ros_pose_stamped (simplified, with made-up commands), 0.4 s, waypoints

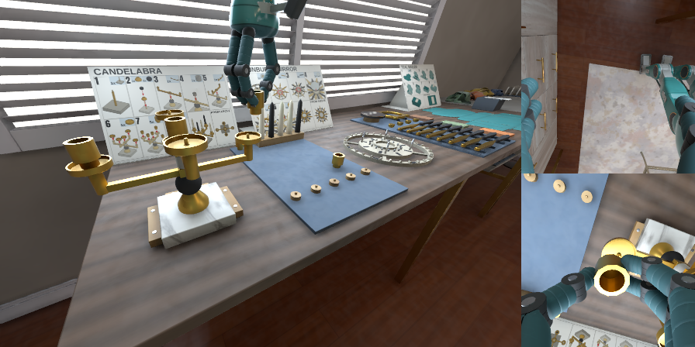R 496 -252 225, 0 1 -100, -29 96 1, 21, tips 0 -18 145, 12 20 147, -12 20 146. L 221 469 396, 0 0 -100, 0 -100 0, 126, tips 0 75 145, 12 -74 147, -12 -74 147. Base. Head -34 30. Camera 182 -50 276, 72 -48 -50, -56 -83 0
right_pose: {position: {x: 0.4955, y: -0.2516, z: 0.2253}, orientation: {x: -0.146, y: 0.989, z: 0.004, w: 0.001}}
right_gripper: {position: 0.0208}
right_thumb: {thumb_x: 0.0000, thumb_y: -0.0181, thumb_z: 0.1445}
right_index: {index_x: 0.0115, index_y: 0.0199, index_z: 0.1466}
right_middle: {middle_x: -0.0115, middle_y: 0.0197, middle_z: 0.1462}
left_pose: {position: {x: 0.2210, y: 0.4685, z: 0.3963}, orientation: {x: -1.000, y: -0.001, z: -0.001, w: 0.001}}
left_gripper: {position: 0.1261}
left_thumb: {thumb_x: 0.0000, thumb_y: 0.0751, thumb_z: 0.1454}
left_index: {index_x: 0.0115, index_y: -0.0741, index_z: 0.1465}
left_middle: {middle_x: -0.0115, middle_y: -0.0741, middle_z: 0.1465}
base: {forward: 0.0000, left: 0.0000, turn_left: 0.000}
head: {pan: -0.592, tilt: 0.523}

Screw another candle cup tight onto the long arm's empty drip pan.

right_pose: {position: {x: 0.5078, y: -0.2333, z: 0.2133}, orientation: {x: -0.207, y: 0.978, z: 0.003, w: 0.001}}
right_gripper: {position: 0.0064}
right_thumb: {thumb_x: 0.0000, thumb_y: 0.0113, thumb_z: 0.1289}
right_index: {index_x: 0.0115, index_y: -0.0051, index_z: 0.1356}
right_middle: {middle_x: -0.0115, middle_y: -0.0043, middle_z: 0.1362}
left_pose: {position: {x: 0.2210, y: 0.4677, z: 0.3959}, orientation: {x: -1.000, y: 0.000, z: 0.000, w: 0.000}}
base: {forward: 0.0000, left: -0.0002, turn_left: 0.000}
